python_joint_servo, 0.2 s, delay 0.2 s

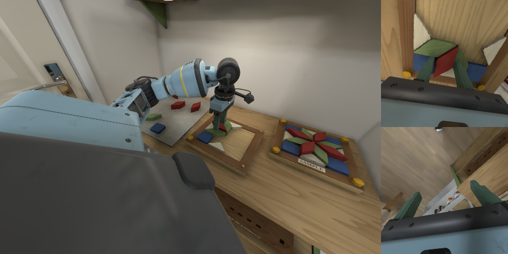R joints 158 35 -86 108 -56 102 -102, 412 -132 1062, 0 0 -100, 0 100 0, 110. L joints 95 75 -46 111 -92 106 -27, 452 434 872, 1 0 -100, -86 -51 -1, 45. Torso joints 290. Base. Head 68 39. Camera 181 80 1202, 29 72 -63, 93 -37 0
right.servo_j([2.758, 0.604, -1.503, 1.877, -0.977, 1.787, -1.784])
right.gripper.move(0.110)
left.servo_j([1.661, 1.312, -0.803, 1.936, -1.599, 1.857, -0.464])
left.gripper.move(0.045)
torso.move(0.290)
base.move(0.000, 0.000, 0.000)
head.move(1.190, 0.678)

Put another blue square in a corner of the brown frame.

right.servo_j([2.759, 0.603, -1.503, 1.879, -0.976, 1.787, -1.782])
left.servo_j([1.654, 1.415, -0.766, 1.996, -1.525, 1.857, -0.452])
left.gripper.move(0.064)
head.move(1.188, 0.677)
